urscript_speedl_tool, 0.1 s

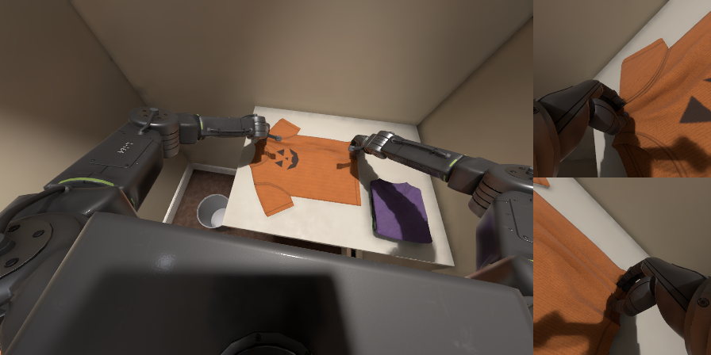R 366 626 443, 0 100 1, 16 -1 99, 23, tips 13 22 104, 17 57 105, 4 58 105, -11 59 103, -23 61 92. L -6 628 507, 0 100 0, -17 0 -99, 1, tips 14 -38 99, 17 -51 103, 3 -54 103, -10 -54 102, -23 -55 92. Base. Camera 639, 0 89 45, 100 0 0

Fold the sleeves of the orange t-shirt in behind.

speedl(in_tool([0.000, 0.000, 0.000, 0.00, 0.00, 0.00]), a=5) # right
rq_move(149) # right
set_thumb([0.000, 0.000, 0.000]) # right
set_index([0.000, 0.011, 0.001]) # right
set_middle([0.000, 0.014, -0.007]) # right
set_ring([0.000, 0.000, 0.000]) # right
set_little([0.000, 0.000, 0.000]) # right
speedl(in_tool([-0.006, -0.004, 0.007, 0.00, 0.00, 0.00]), a=5) # left
rq_move(243) # left
set_thumb([0.000, 0.041, 0.014]) # left
set_index([0.002, -0.020, 0.004]) # left
set_middle([0.000, 0.000, 0.000]) # left
set_ring([0.000, 0.020, 0.001]) # left
set_little([0.004, 0.011, 0.000]) # left
set_base([0.000, 0.000, 0.00])
